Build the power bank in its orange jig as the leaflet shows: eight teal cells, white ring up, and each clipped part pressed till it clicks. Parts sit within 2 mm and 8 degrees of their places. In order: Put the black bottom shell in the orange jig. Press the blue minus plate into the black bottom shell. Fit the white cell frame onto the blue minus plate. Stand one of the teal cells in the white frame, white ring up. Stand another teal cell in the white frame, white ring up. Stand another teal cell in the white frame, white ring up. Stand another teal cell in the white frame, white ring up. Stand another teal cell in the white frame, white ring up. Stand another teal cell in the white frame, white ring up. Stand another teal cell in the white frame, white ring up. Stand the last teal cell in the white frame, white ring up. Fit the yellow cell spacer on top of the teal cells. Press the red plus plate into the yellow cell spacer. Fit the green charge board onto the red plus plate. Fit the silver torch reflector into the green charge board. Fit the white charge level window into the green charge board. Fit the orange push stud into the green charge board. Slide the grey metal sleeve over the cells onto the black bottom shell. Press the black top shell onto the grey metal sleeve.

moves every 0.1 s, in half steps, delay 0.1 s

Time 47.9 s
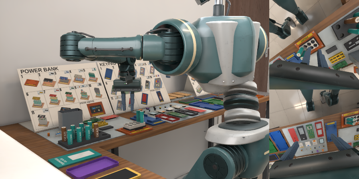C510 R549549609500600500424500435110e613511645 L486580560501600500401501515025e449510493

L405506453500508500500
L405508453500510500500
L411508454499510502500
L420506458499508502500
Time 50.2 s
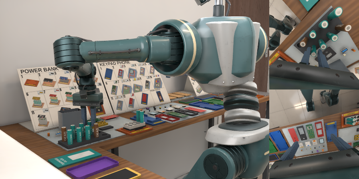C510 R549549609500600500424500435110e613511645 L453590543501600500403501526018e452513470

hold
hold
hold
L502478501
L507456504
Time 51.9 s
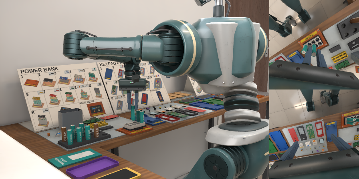C510 R549549609500600500424500435110e612511645 L498579567500600500400500508017e451509510

L503500521501500498500
hold
hold
hold
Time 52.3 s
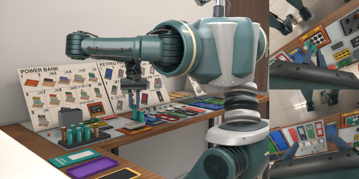C510 R549549609500600500424500435110e612511645 L498579570500600500400500508017e452509512

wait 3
L500504500
L501510498
L501514498
L500512500
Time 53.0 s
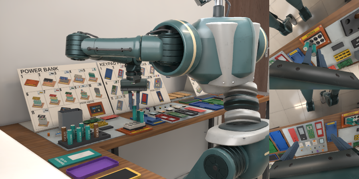C510 R549549609500600500424500435110e612511645 L498581570500600500400500508017e451510512

L500512500
L500512500
L500508500
hold
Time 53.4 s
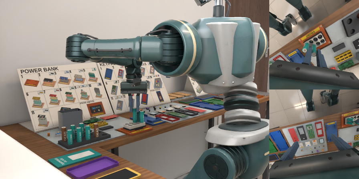C510 R549549609500600500424500435110e612511645 L498583570500600500400500508017e452512512

hold
L500508500
L500516500
L500516500
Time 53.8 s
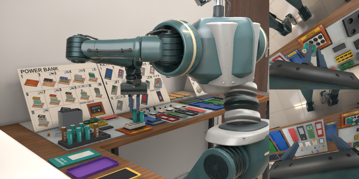C510 R549549609500600500424500435110e612511645 L498585570500600500400500508017e452513512

L500510500
hold
L500502500
hold
hold
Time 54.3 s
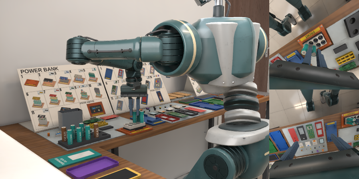C510 R549549609500600500424500435110e612511645 L498587570500600500400500508017e452514513

L500500500500500500510
L500500500500500500505
hold
hold
hold
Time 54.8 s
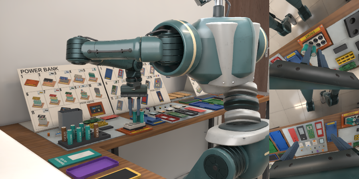C510 R549549609500600500424500435110e612511645 L498587570500600500400500508022e452514513

hold
L496476499
L491456494e496470484
L476462475500502500500
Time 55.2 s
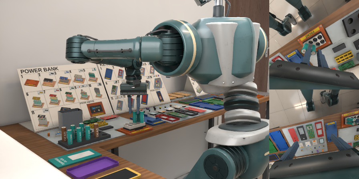C510 R549549609500600500424500435110e613511645 L497582569500600500400500508022e451510511

L454480455500506500500
L433496439498508499500
L422504428498508499503
L421506424500510500500
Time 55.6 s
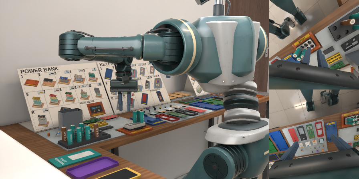C510 R549549609500600500424500435110e613511645 L481580554501600500401501515025e449509491

L420508425500510500500
L420508425499508502500
L418508425499508502500
L422506428498510499500
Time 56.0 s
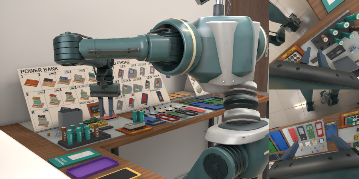C510 R549549609500600500424500435110e613511645 L463582538501600500402501522025e453511466

L430506436498508499500
L447506451499506502500
L465506468499504502500
L481504485
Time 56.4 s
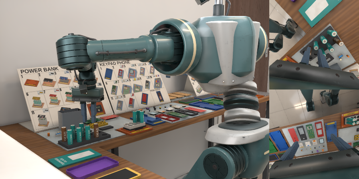C510 R549549609500600500424500435110e613511645 L453583528501600500403500526025e459512455

hold
hold
hold
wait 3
L502514501
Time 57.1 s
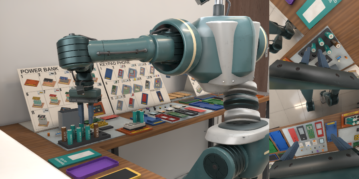C510 R549549609500600500424500435110e613511645 L453583528500600500403500526025e459512454

L502528501
L500532500
L500526500
L500514500
